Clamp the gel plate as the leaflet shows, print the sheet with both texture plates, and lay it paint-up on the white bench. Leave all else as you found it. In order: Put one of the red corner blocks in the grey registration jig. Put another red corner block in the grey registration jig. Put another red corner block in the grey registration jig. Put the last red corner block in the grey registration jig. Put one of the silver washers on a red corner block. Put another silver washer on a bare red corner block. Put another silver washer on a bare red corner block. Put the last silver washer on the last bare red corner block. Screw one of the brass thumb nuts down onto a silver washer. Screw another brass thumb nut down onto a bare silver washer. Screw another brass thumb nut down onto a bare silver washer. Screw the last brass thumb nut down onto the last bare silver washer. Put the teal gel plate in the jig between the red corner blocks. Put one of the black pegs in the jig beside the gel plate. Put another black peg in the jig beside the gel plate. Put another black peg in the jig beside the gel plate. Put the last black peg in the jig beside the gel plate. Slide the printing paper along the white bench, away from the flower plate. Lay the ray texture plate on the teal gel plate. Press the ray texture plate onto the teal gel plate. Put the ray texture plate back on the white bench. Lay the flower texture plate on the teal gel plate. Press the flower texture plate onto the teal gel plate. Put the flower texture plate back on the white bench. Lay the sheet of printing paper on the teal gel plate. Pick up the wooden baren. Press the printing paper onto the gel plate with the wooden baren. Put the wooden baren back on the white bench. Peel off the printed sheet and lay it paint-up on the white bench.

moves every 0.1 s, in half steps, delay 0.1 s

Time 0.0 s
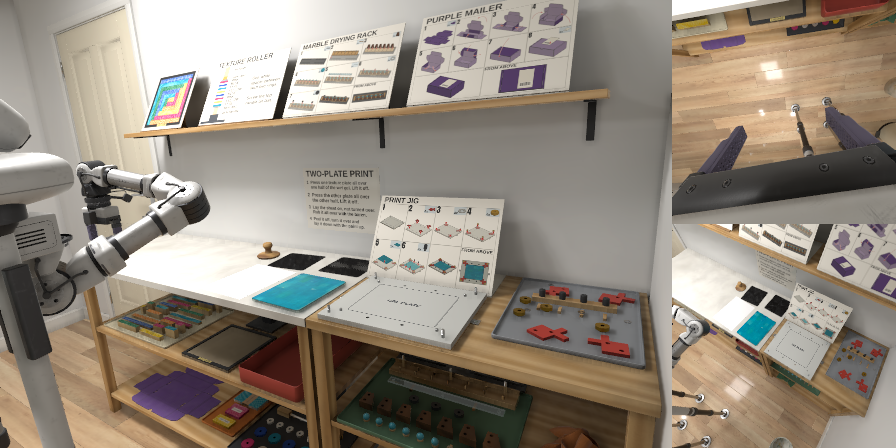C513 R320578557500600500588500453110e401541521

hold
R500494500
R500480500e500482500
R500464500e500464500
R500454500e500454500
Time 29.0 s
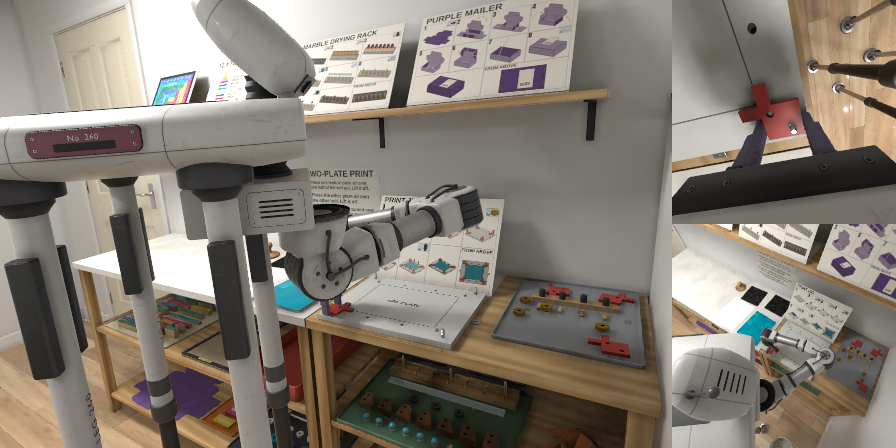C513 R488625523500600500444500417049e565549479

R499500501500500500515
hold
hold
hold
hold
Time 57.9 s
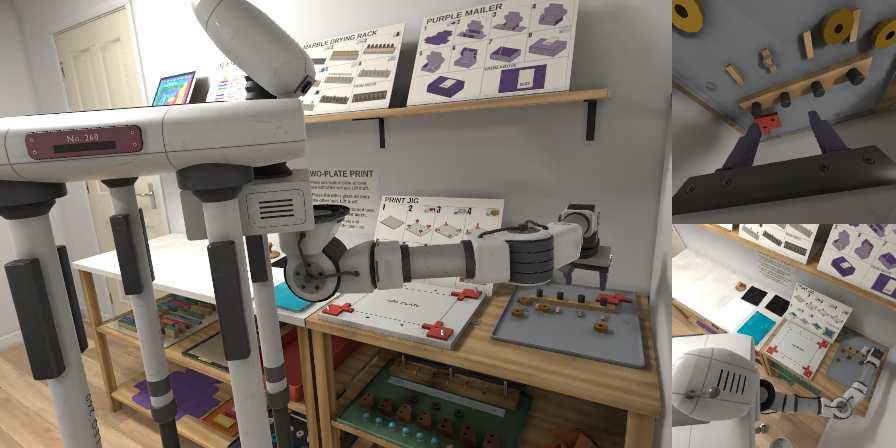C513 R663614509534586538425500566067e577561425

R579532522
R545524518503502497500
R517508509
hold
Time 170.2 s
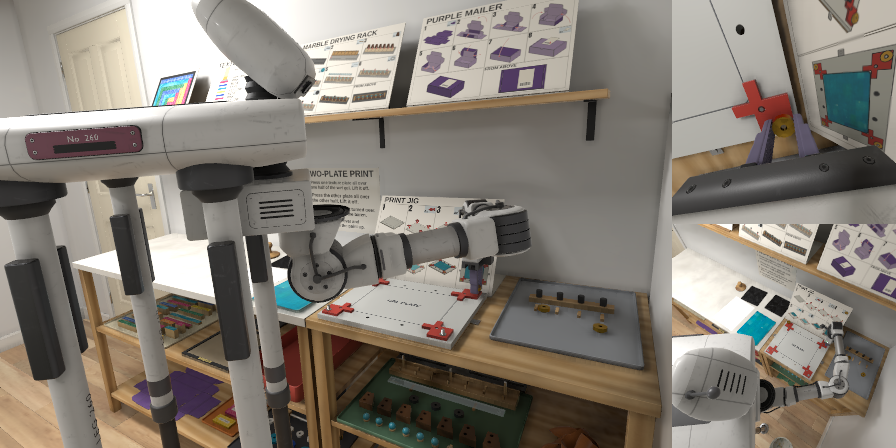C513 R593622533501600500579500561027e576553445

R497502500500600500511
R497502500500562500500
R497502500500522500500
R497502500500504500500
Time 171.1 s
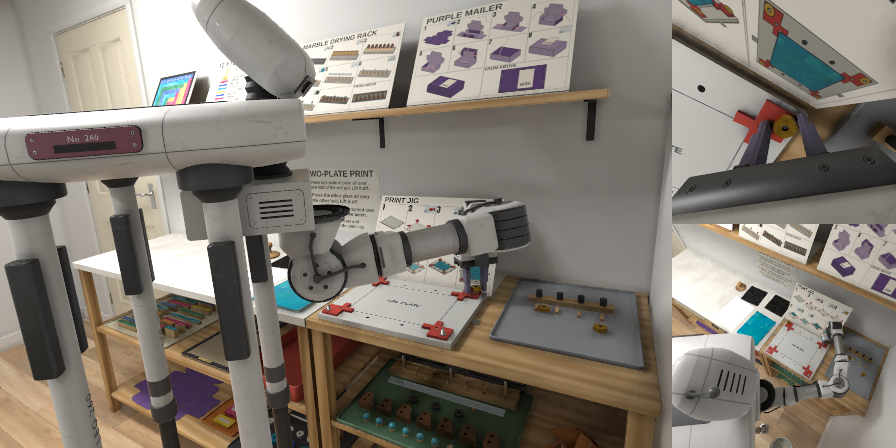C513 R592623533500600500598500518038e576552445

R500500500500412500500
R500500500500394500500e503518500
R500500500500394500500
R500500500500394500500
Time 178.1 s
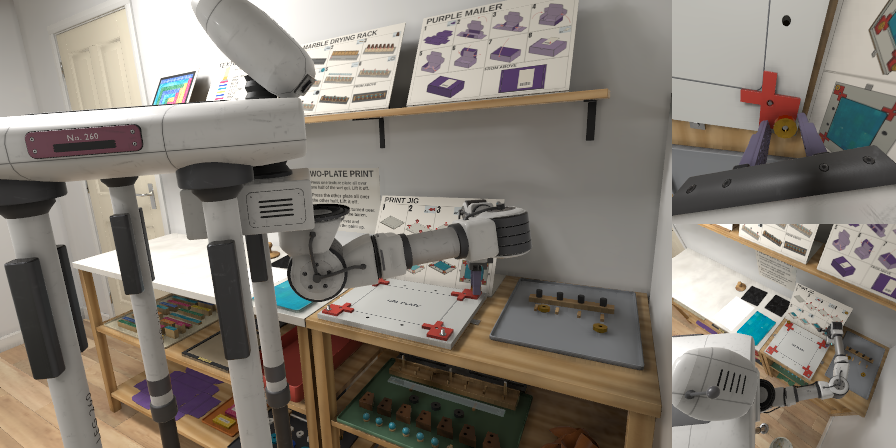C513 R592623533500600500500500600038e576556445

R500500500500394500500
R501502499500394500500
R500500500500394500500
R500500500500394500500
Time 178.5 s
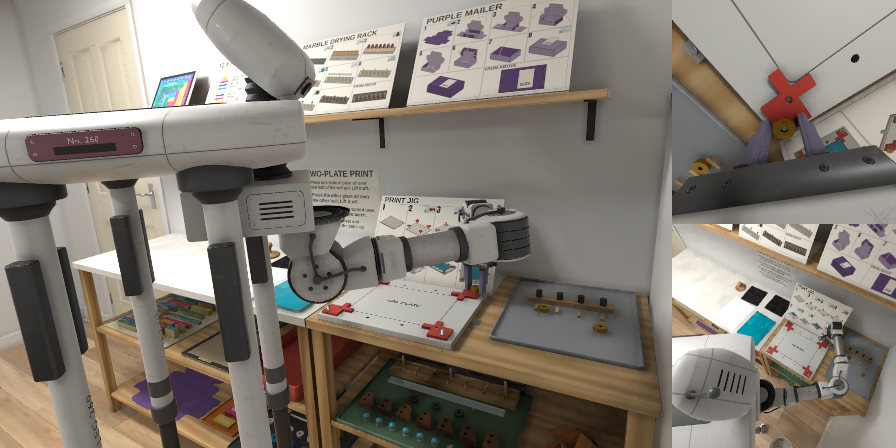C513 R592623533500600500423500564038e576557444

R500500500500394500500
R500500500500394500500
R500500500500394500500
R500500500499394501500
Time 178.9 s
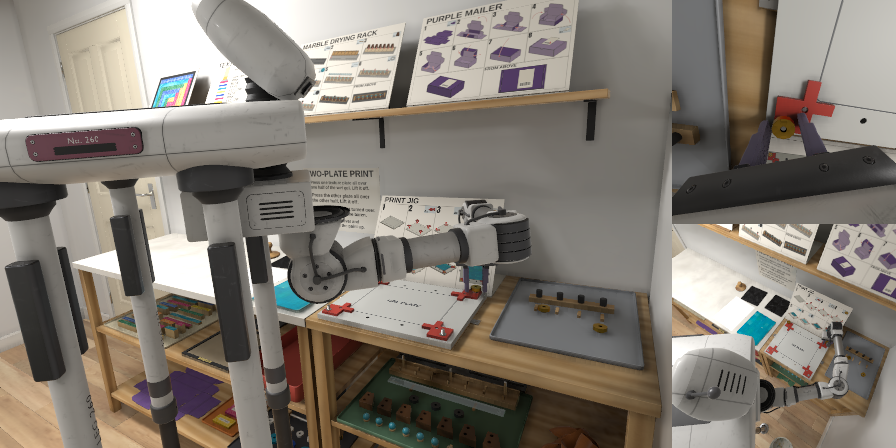C513 R592623533501600500400501491038e577558444

R500500500499394501500
R500500500501394501500
R500500500501394501500
R500500500500394500500
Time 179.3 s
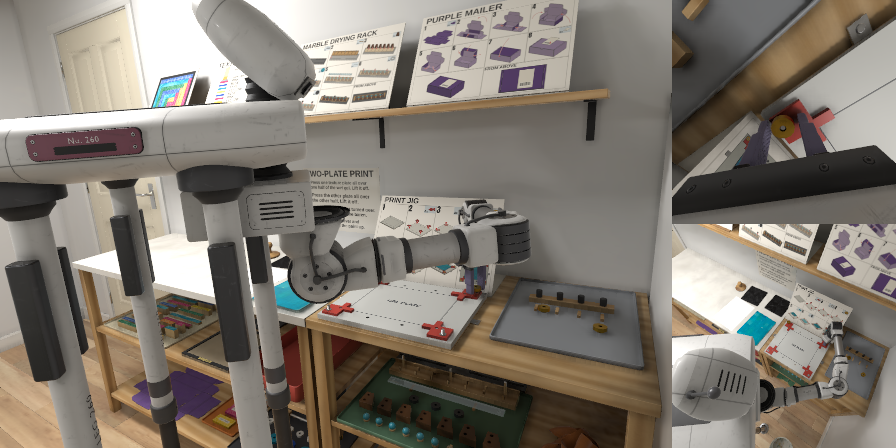C513 R592623533500600500429500430038e577559444

R500500500500394500500
R500500500500394500500
R500500500500394500500e500510497
R500500500500392500500
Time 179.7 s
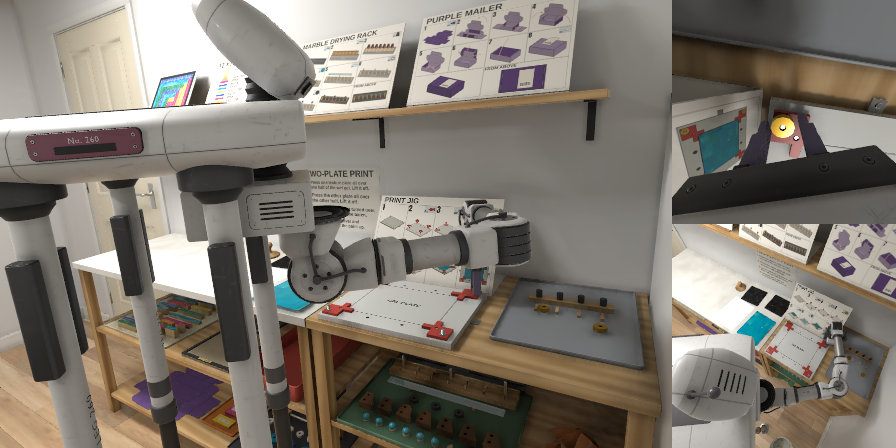C513 R592623533500600500509500400038e577560444

R500500500500394500500
R500500500500394500500
R500500500500400500480
R501500501500438500500
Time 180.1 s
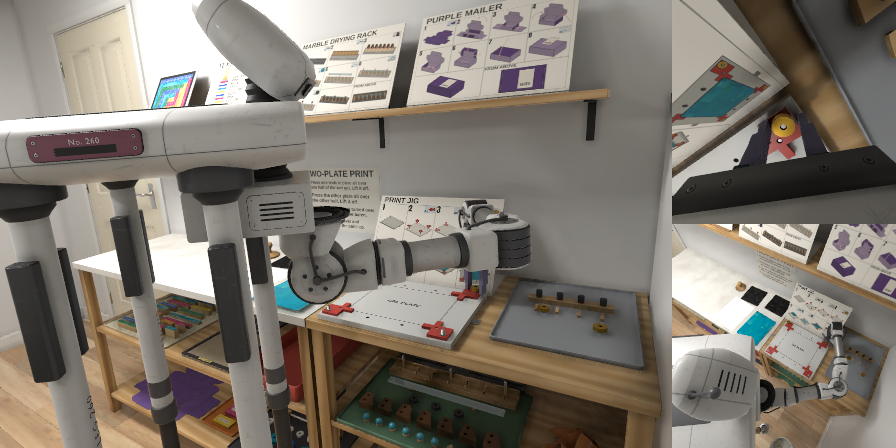C513 R592623533500600500576500435038e577561444

R500500500500478500500
hold
R500500500
hold
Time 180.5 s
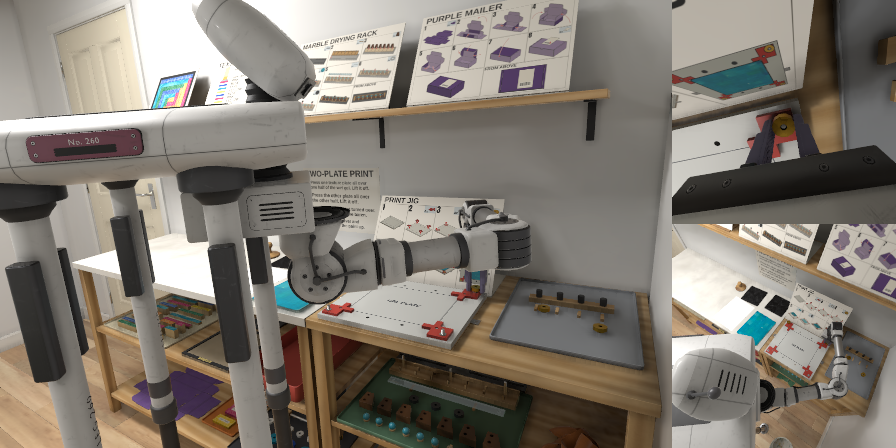C513 R592623533500600500582500443027e577561444

hold
hold
R500500500500544500500
R500500500500588500500
R500500500500608500500
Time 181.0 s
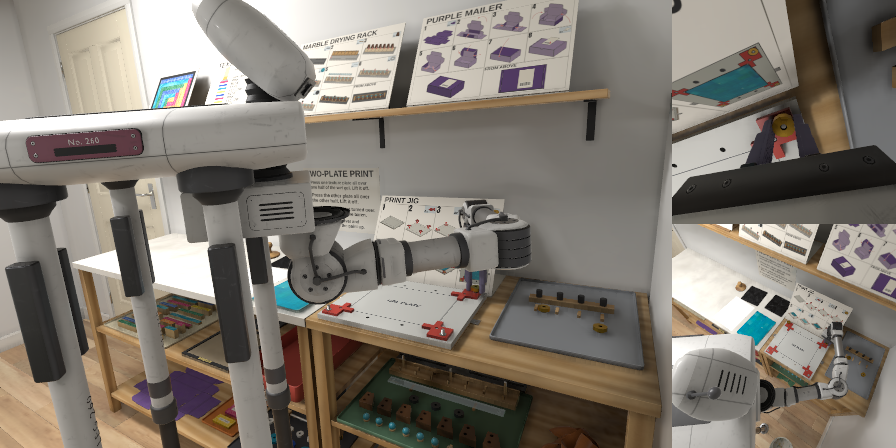C513 R592623533500600500561500420027e577560444

R500500500500608500500
R500500500500608500500
R501500499500608500500
R501500499500610500500e500502497
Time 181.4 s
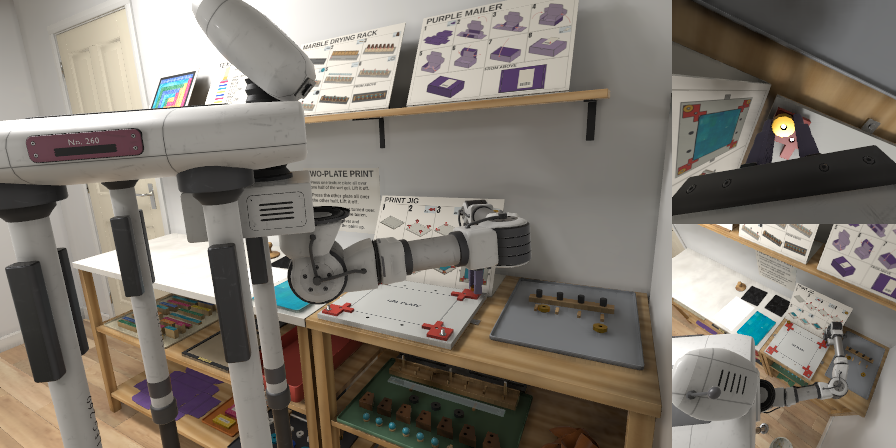C513 R592623534500600500475500403027e577559444

R501500499500610500500
R500500497500608500500
R500500497500608500500
R500500497500610500500
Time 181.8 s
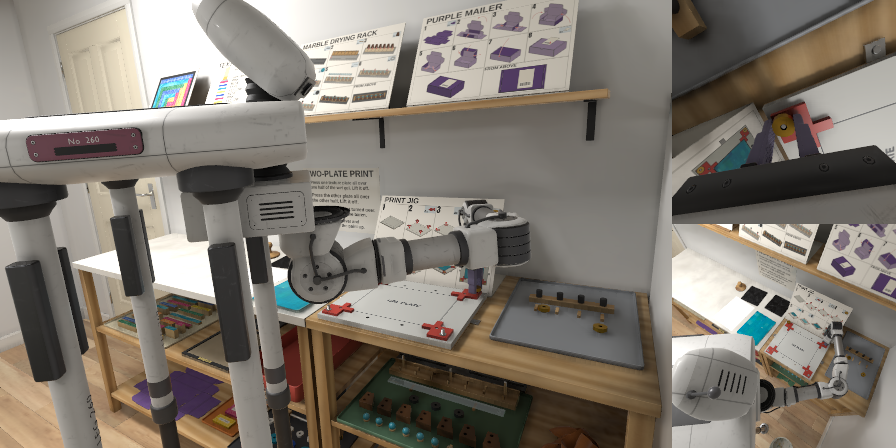C513 R592623534500600500413500450027e577559444

R499500496500610500500
R499500496500608500500
R499500496499608501500
R499498496499608501500
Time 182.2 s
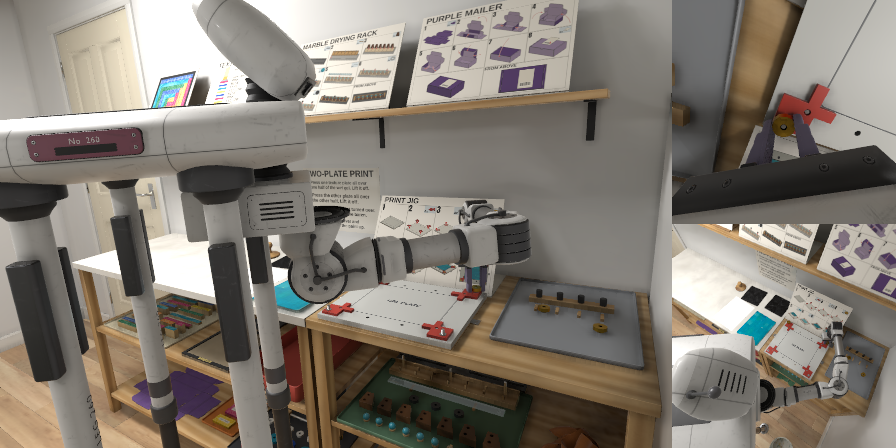C513 R593623534500600501402500518027e576558445

R497498494499608501500
R496498496499610501500e500498497
R496498496499610501500
R496498496499610501500
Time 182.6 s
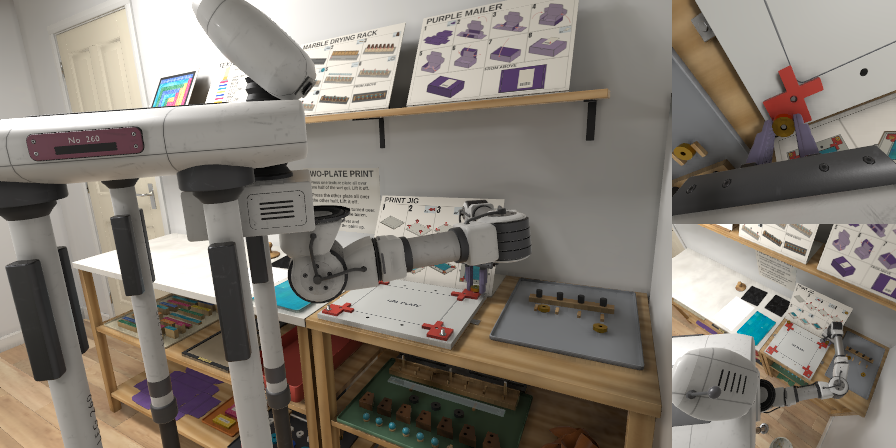C513 R592623533500600500452500588029e576557444

R497498497500612500500
R500500500500612500500
R501500499499612501500
R501500499499610501500
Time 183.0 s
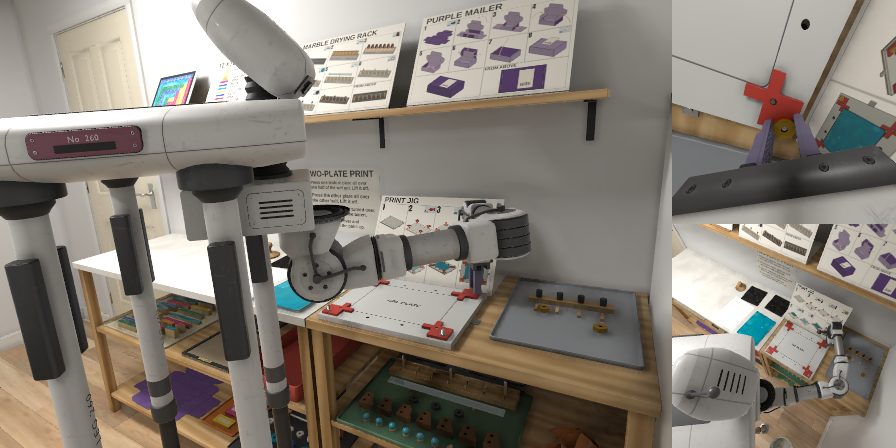C513 R592623534500600500521500598029e576556445

R501500499499610499500
R500500497499610499500
R500500497500604500500
R500500497500566500500
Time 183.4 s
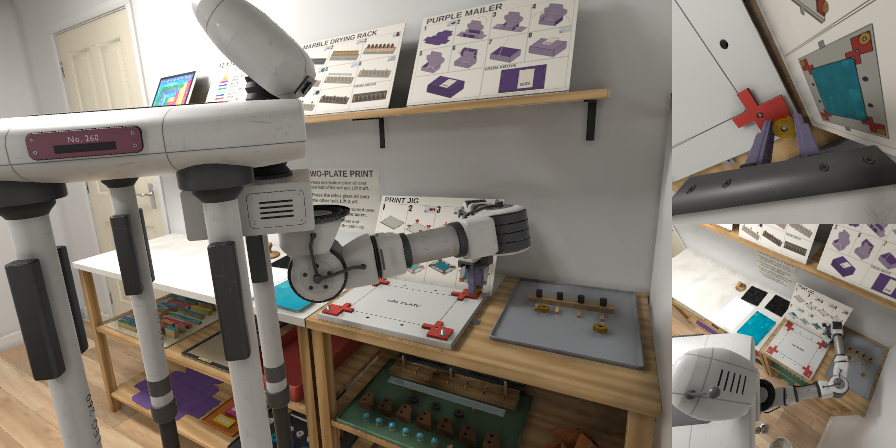C513 R593623534501600500584499554029e576553445

hold
R497500500
hold
R497500500499502501510
R497500500499502501509
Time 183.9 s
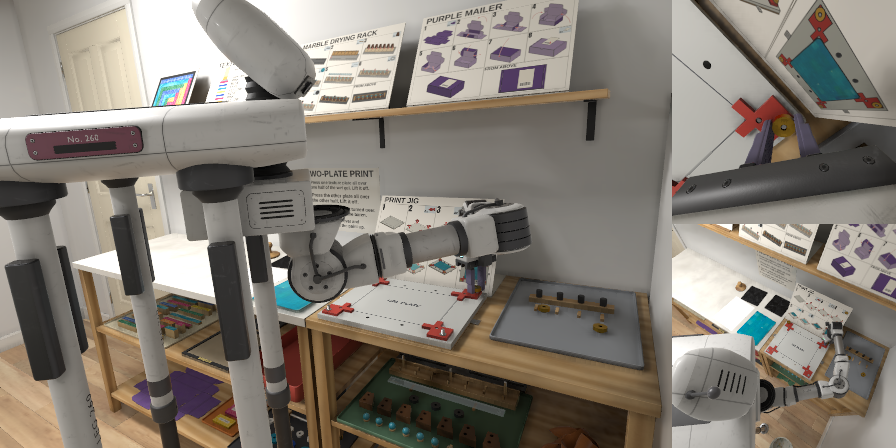C513 R593623533501600500590499544028e576553445

hold
hold
hold
hold
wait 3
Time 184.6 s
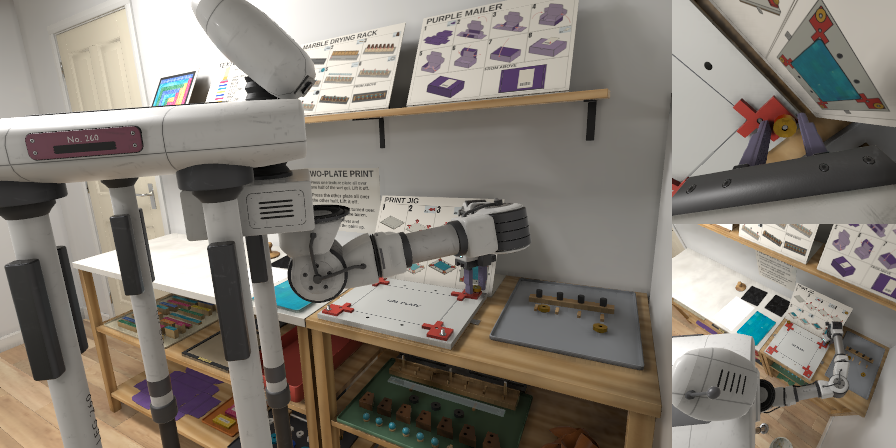C513 R592623533500600500590500544037e576553445

hold
R500484500
R504468496500498500506e500492494
R523462484500490500500
R545470468500482500500
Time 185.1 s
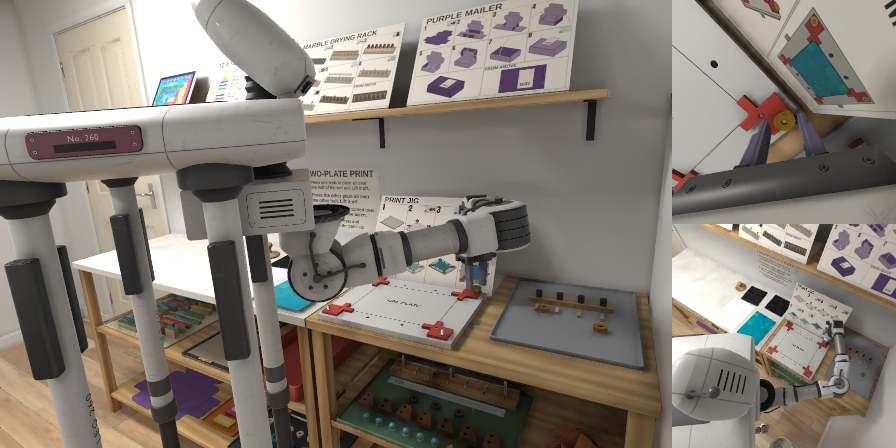C513 R594617532500600500588500547044e576552444

R563482453501474501500
R575494445501470501500
R578500442500468500500
R578500442499466499500
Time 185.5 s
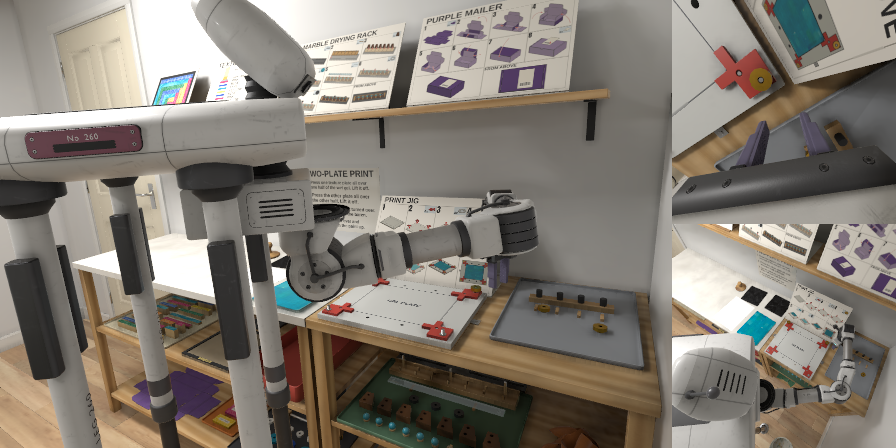C513 R611615520500600500574500567043e577552437

R579502441500466500500
R578506442500466500500
R566516451500472500500
R550522463499480499500
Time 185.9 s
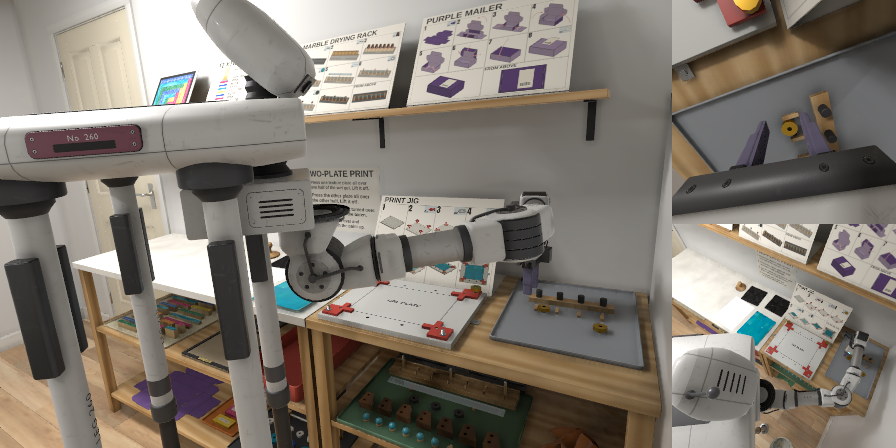C513 R626617508499600500558500582043e577554433

R527518479
hold
R500500500501500499500
hold
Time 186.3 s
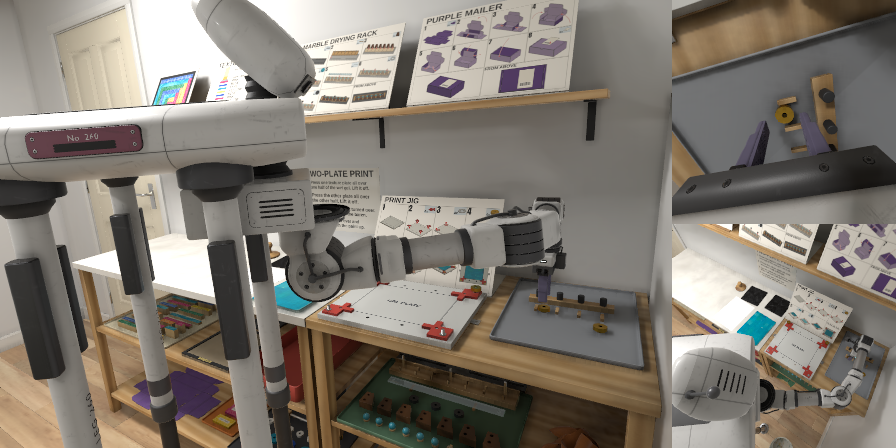C513 R629619507500600500556500583043e577555433

R500498500500500500500
hold
R499500501
hold
hold
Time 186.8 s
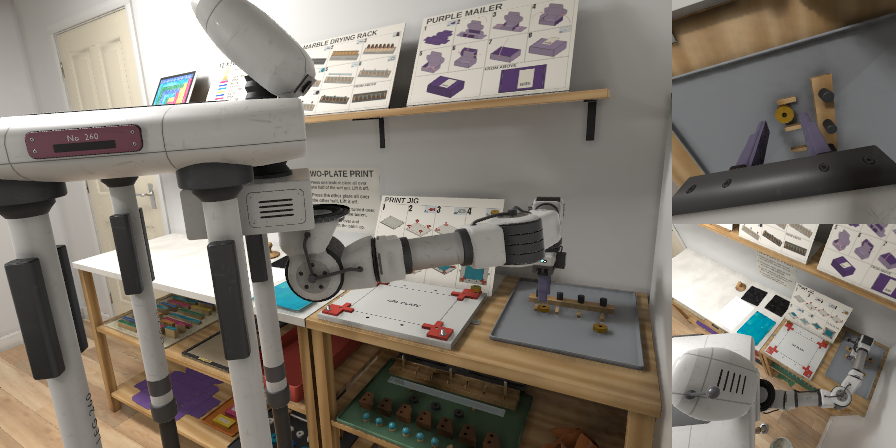C513 R629618507500600500556500583043e577555433

hold
R500524500
R501546501
R501550501
R501538501
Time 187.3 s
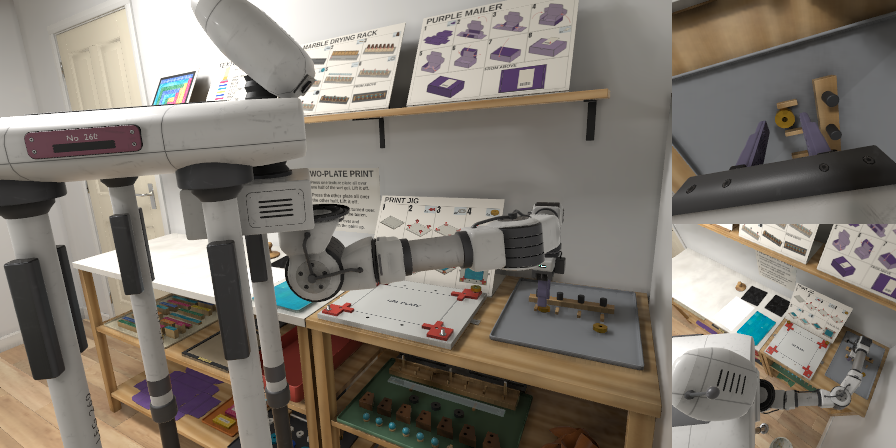C513 R629625507500600500556500583043e577559433

R500520500
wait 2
R500500500500500500460
R500500500500500500460
R500500500500500500460
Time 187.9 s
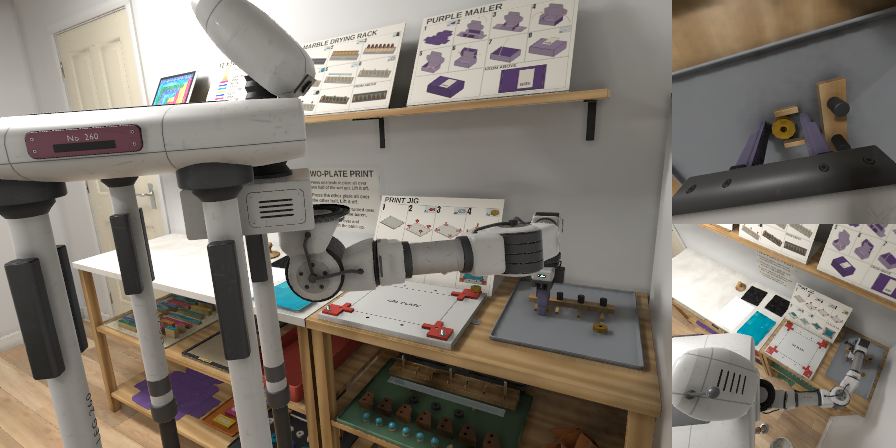C513 R629628507500600500556500583043e577560433

hold
R500500500500500500470
hold
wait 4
R487460501500496500500
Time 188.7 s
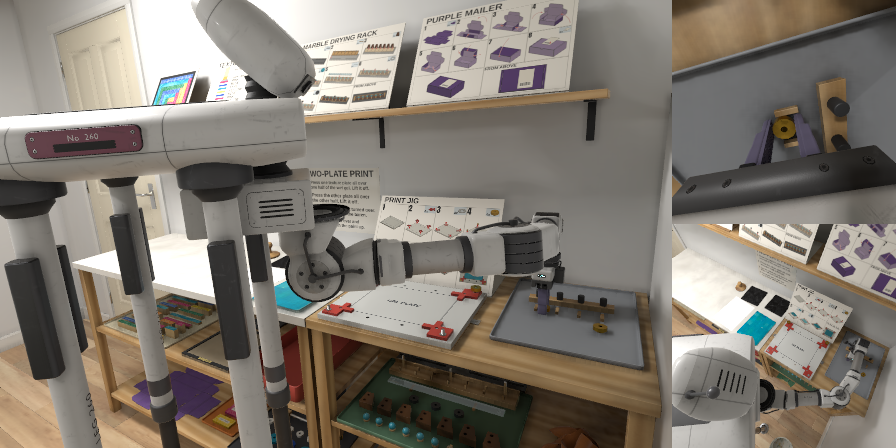C513 R629628507500600500556500583029e577560433

R472424502500484500500
R455430505500452500500
R442462506500420500500
R429486507500404503500
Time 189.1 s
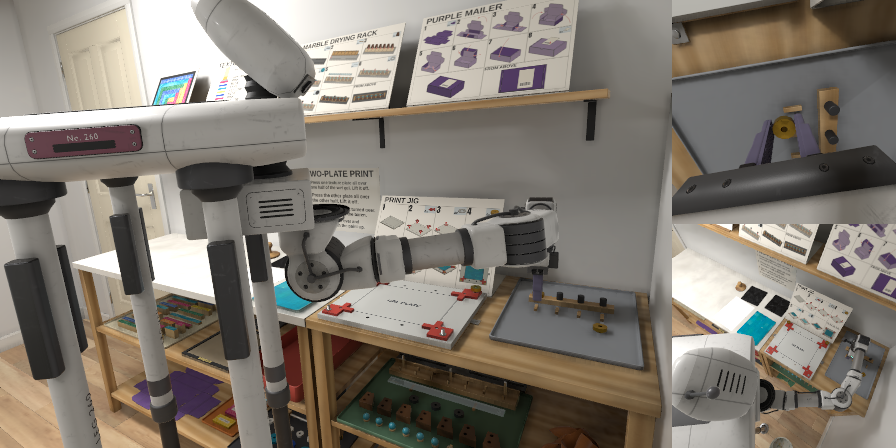C513 R622617508501600500534500594029e576553428

R419494508500400503500
R415498509501400501500e498506474
R415498509500402500500e498510477
R416500508500402500500e499506487
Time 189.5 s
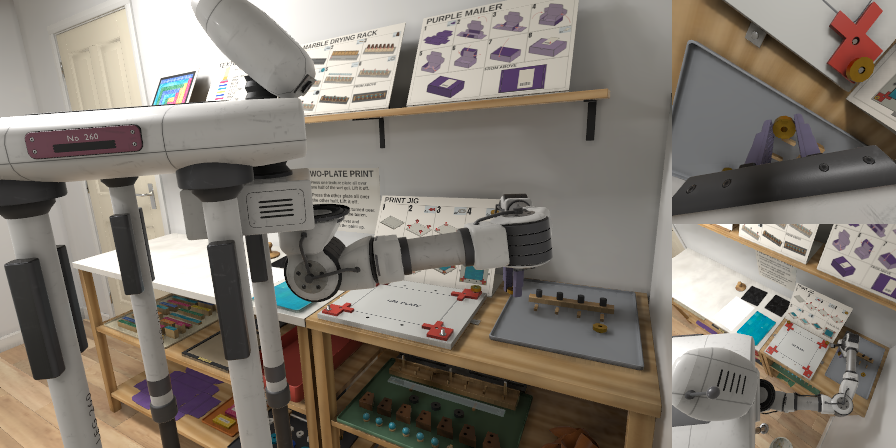C513 R604616509500600500462500592029e576554423

R415500509500402500500
R415500509500400503500
R415498509500400503500
R416500511500402500500
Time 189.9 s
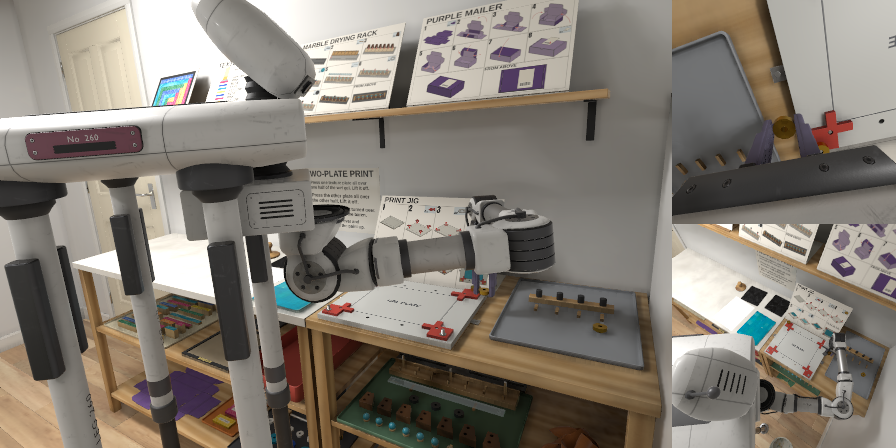C513 R586616511500600500409500542029e576554421

R415500509500402500500
R415498509499402501500
R415498509499402501500
R415500509500400500500e504514518
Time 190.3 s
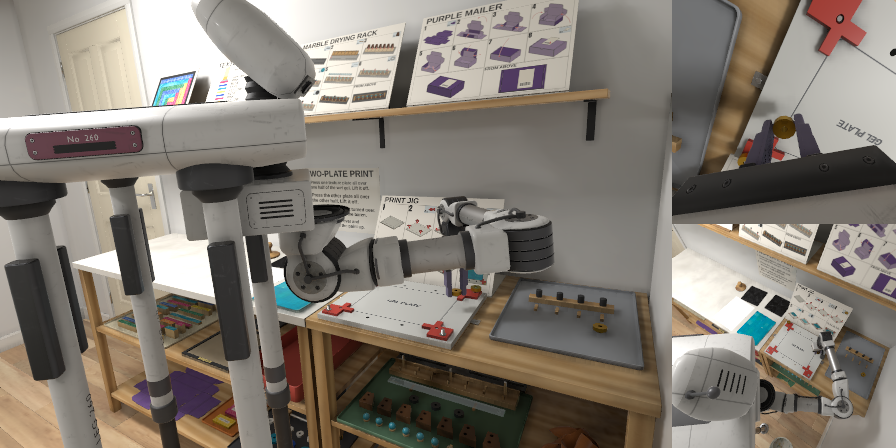C513 R565616513500600500407500463029e576554424

R415500509501400501500
R415500509500402503500
R415500509499402501500
R415500509500402500500
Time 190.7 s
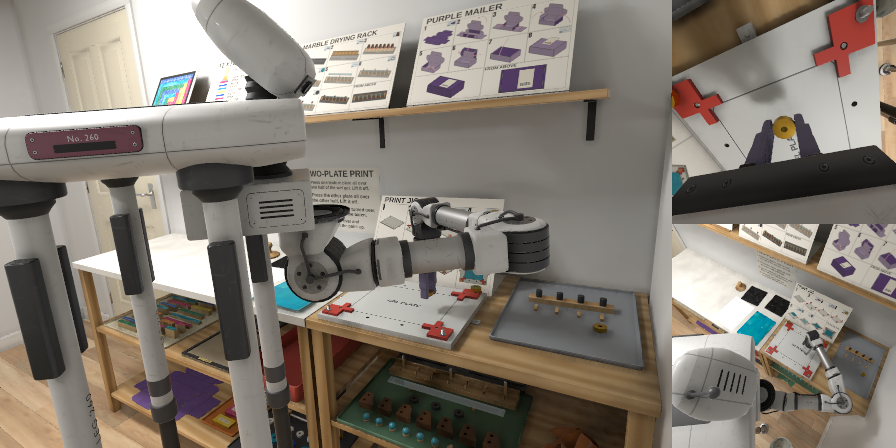C513 R549616515500600500449500414029e577556430

R416500508500402500500
R416500508500400500500
R415498509500400500500
R415498509500402500500e496512562
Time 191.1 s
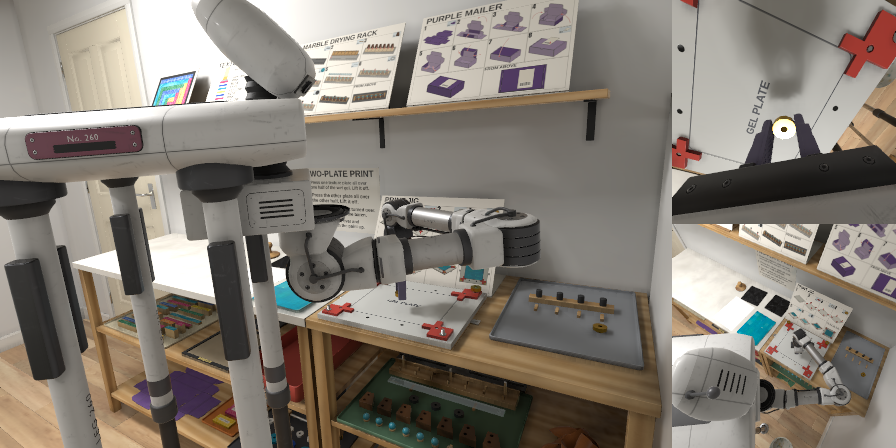C513 R531616517501600500520500402029e577556440

R415500509499402501500
R415500509499402501500
R414500508500402500500
R414500508500400500500
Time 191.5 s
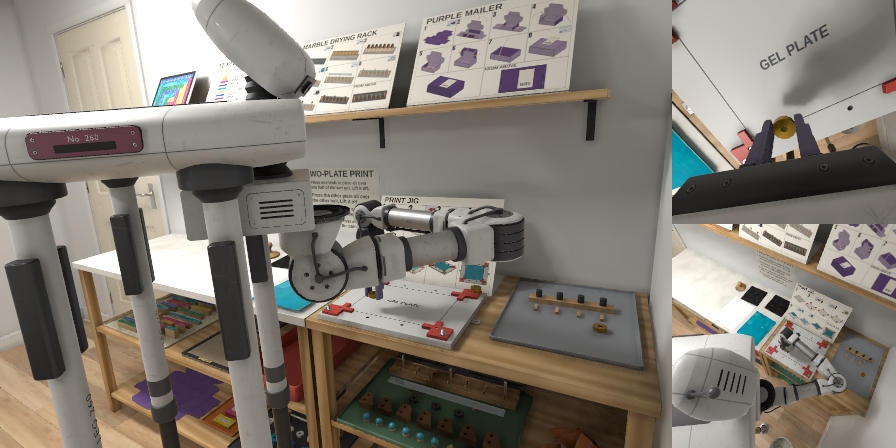C513 R511616519500600500585500448029e575558455

R415500509500400500500
R421500510500402500500
R425502508500406500500e474512572
R433508506500422500500
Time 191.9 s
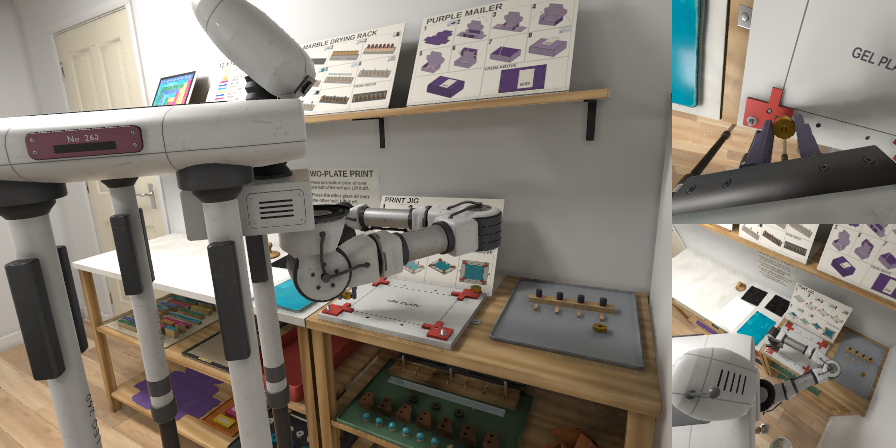C513 R495616520501600500600499510029e569559472

R445514506501442501500
R469512502500468503500
R490504501
R500500500500500500500
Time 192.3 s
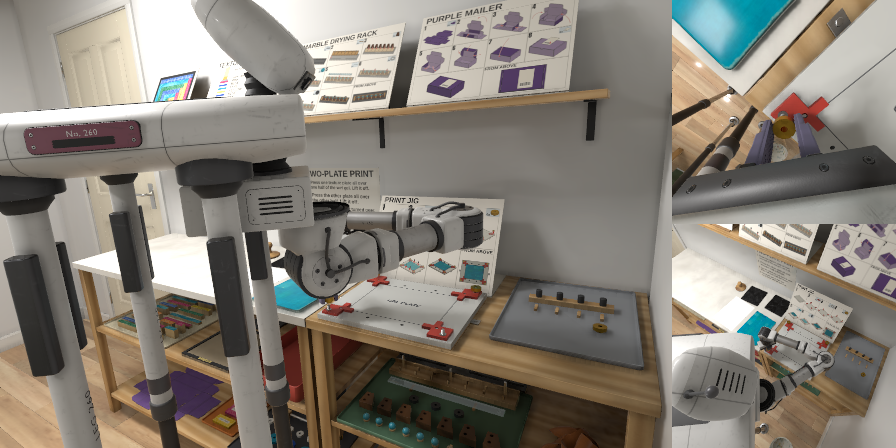C513 R486618521500600500590500544029e566560478

hold
hold
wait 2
R499506501
R499514501
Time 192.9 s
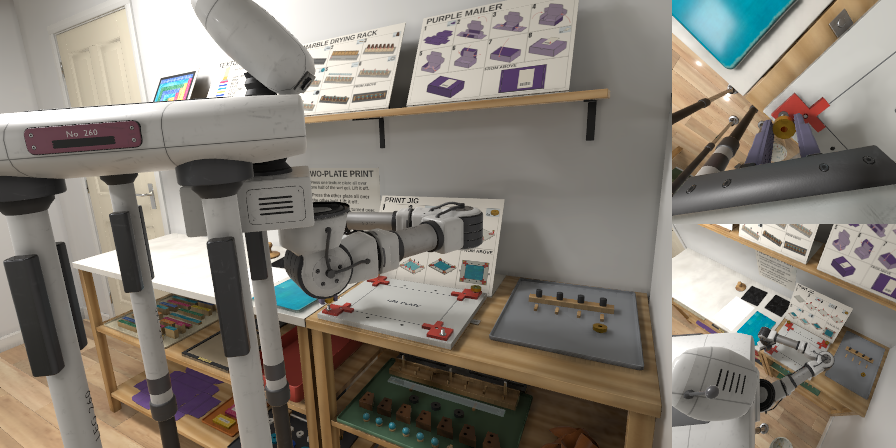C513 R486618521500600500590500544029e566560479

R499518501
R500518500500498500500
R500512500
hold
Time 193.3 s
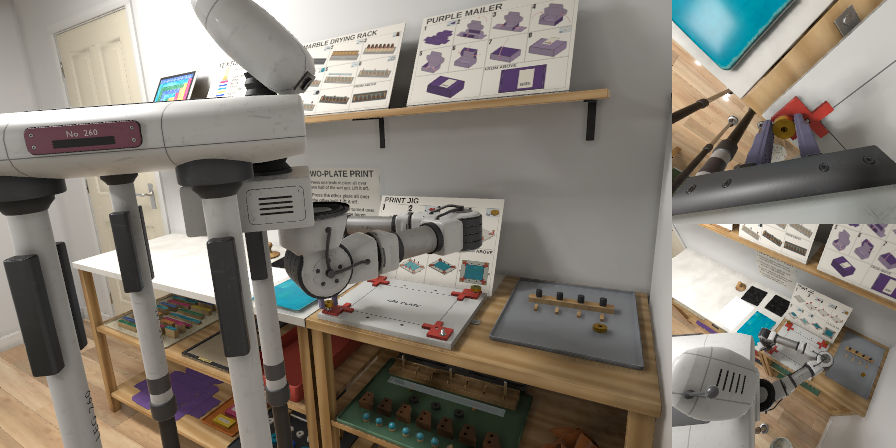C513 R486622521500600500589500545029e566562479

hold
R500500500500546500500
R500500500500592500500
R500500500500610500500
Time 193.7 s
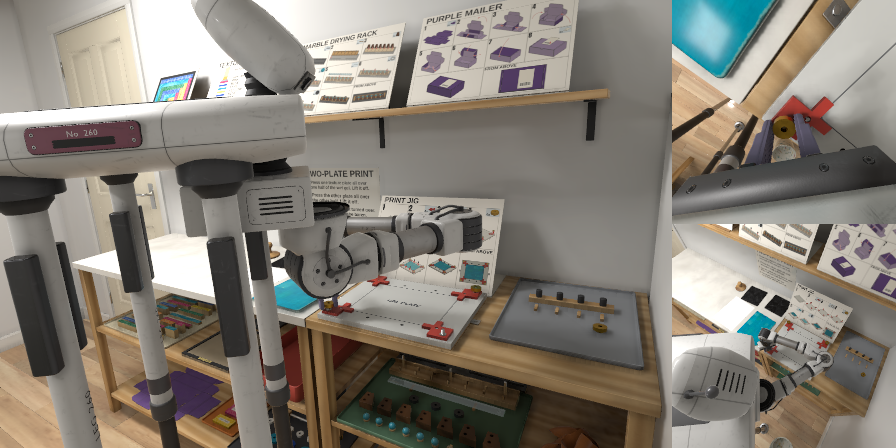C513 R486622521500600500600500503029e566562479

R500500500500608500500e500510500
R501500499499610501500
R499500499500610503500
R499500499501610501500
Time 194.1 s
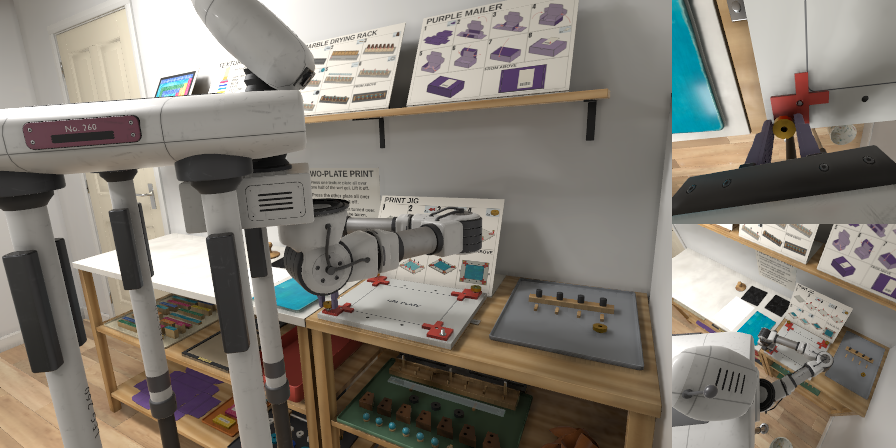C513 R486622521500600500578500437029e566564479

R499498499500610500500
R499498499500610500500
R497498500501610501500
R497498500501610501500
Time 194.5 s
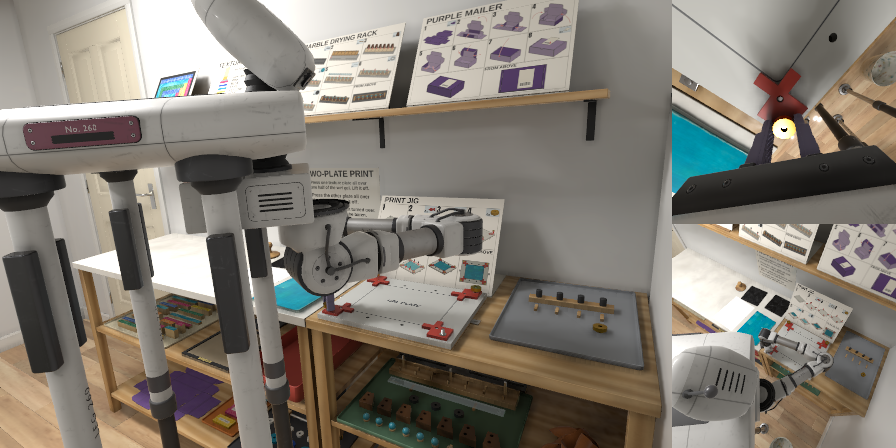C513 R486622521500600500498500400029e566564479

R499498501501610501500
R499498501501610501500
R499498501501610501500
R499498501501610501500
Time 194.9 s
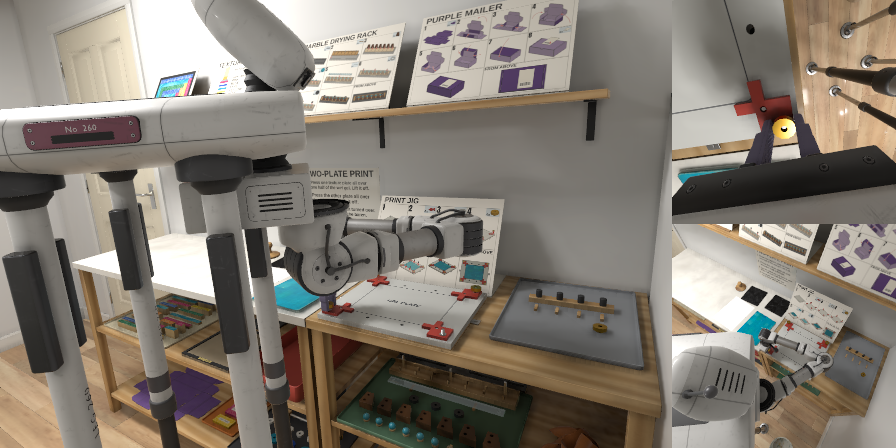C513 R486622521500600500433500426029e566565478

R499498501500612500500
R500498503500612500500
R500498503501610501500
R500500503501610501500e501512499
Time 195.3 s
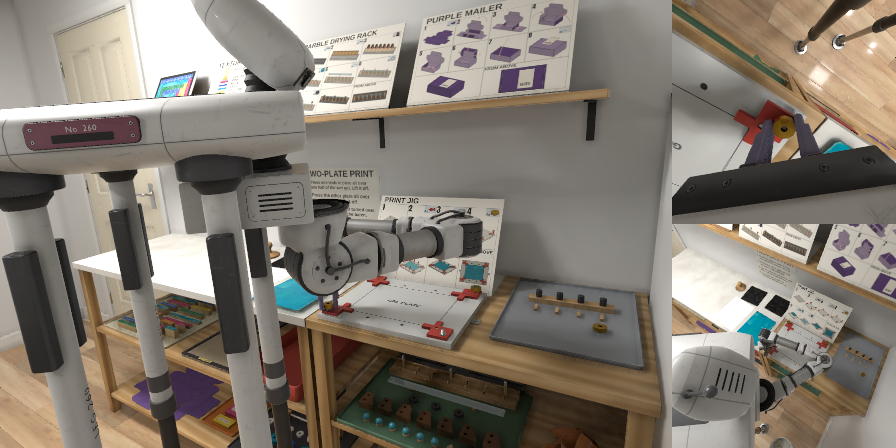C513 R486622521500600500400500508029e566565479

R501500504501610501500
R501498504500612500500
R503498503500612500500e497508500
R503500503500610500500
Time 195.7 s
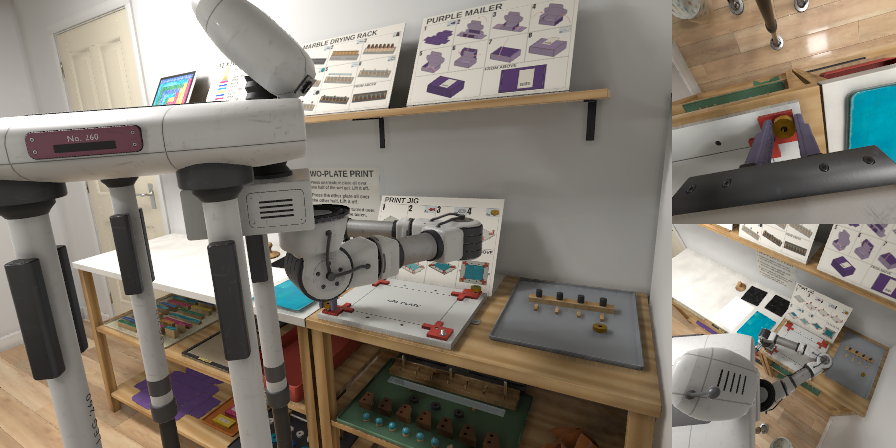C513 R486622521500600500430500571029e566568479

R503500503500610500500
R503500503500612500500
R504500502500604500510
R504500502501566499509
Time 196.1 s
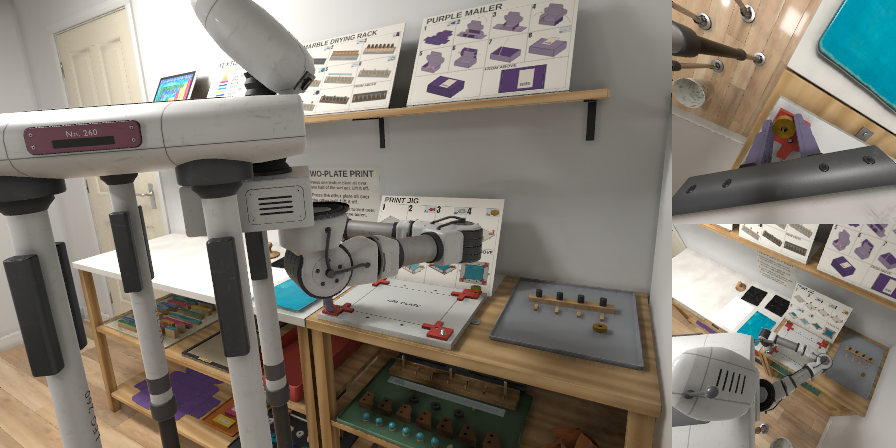C513 R485623521499600500508500600029e566569478

hold
R504500502499504499500
R503500500
R500498500500500500500
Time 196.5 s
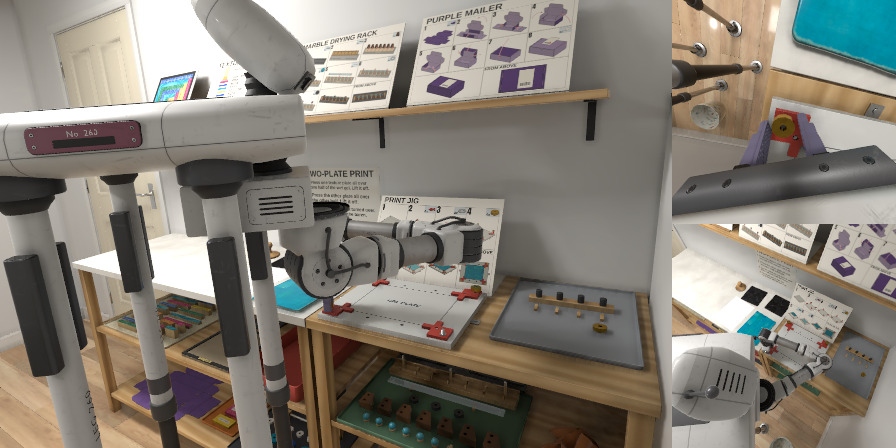C513 R486623521500600500513500599038e566569478

hold
R500500500
hold
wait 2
R500500500500456500500e501502499
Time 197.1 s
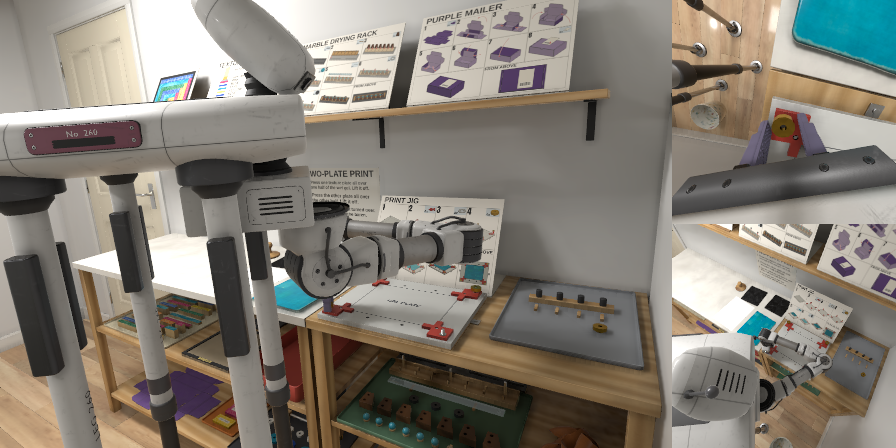C513 R486622521500600500510500600038e566569478

R500500500500412500500
R500500500501396499500
R500500500501394499500e499496501
R500500500500394500500
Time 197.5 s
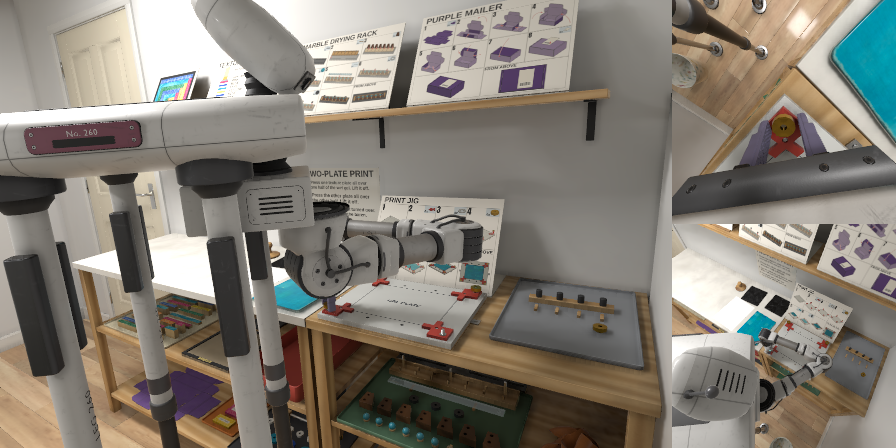C513 R486622521500600500438500578038e566568478

R500500500500394500500
R500500500500394500500
R500500500500394500500e499498501
R500500500500394500500
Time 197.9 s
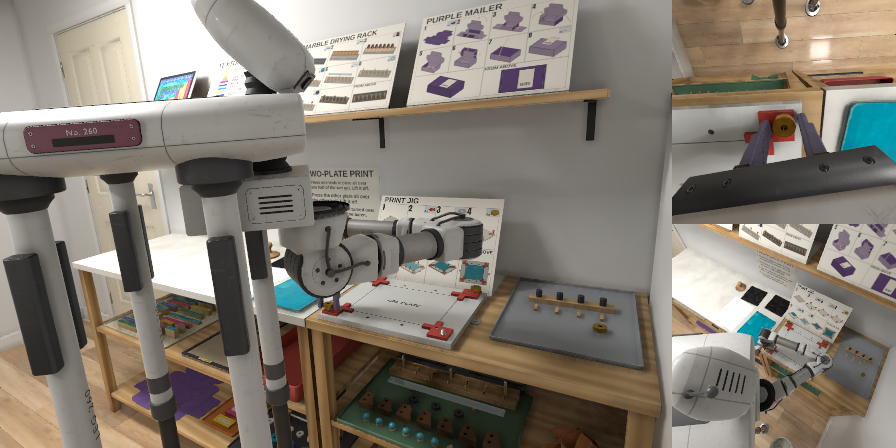C513 R486622521500600500402500522038e566566478

R500500500500394500500
R500500500501394499500
R500500500501394499500
R500500500500394500500e501500499
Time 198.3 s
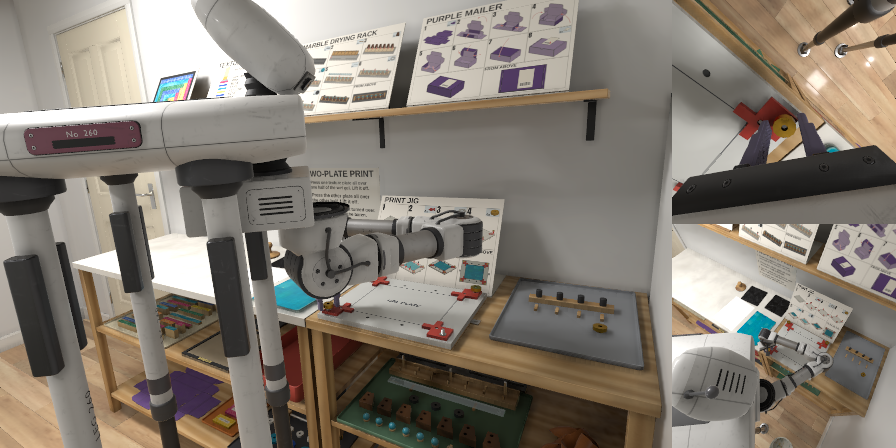C513 R486622521500600500421500438038e566564479

R500500500500394500500
R500500500500394500500
R500500500500392500500
R500500500500392500500e501498499
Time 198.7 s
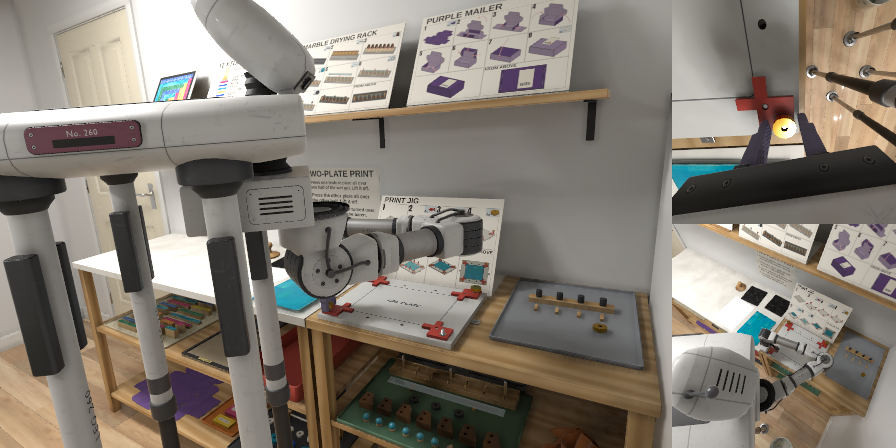C513 R486623521500600500479500402038e566564479

R500500500500394500500
R500498500500394500500
R500498500500394500500e501496499
R500500500500394500500
